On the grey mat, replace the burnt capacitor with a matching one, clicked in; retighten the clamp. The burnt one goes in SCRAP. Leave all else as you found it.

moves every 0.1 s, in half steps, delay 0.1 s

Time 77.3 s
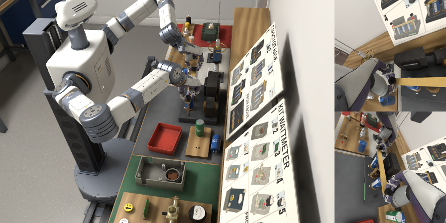C544 R507708487500600499567501574016t516530625i524561625m506561625r490541556l478541551e437663408 L517708537500600499407500464015t513471624i524441625m507440625r490458557l478459551e482651611

R503500501501392502500 L498500497503394501500e485434390
R500502500501382502500 L499500496503386501500e477440386
R501500502501374502500 L499498496501378502500e482460392
R501498502499372503500 L499498496500376500500
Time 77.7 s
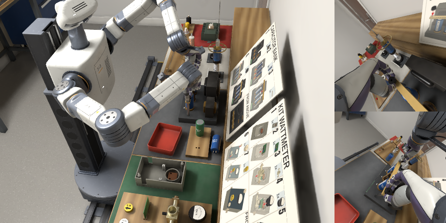C544 R507708487501600499500501600015t516531625i524561625m506562625r490543556l478542551e447672414 L517708538501600500453500412015t514471624i524441625m507440625r490457556l478459551e481640591

R502496503499386503500 L501496494500392500500e508512442
R501498502498406501500 L501496494501412502500t506483495r500499500
R501498502498422501500 L499496496499426503500e488490453
R499498503498434501500e530486560 L501496497498438501500e464462438
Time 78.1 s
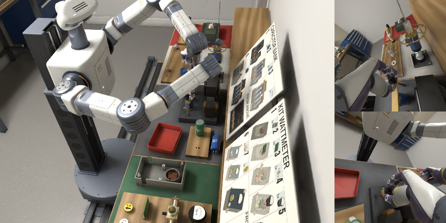C544 R507708487501600501430500572015t516531625i524562625m506562626r490543556l478542551e461675429 L517708538501600501526500403015t514471624i524441625m507440626r490457556l478459551e481641579

R498498501497458502500t498518494m500490496 L502494496499460498500e466464448
R498496501
hold
L502496496498500501500
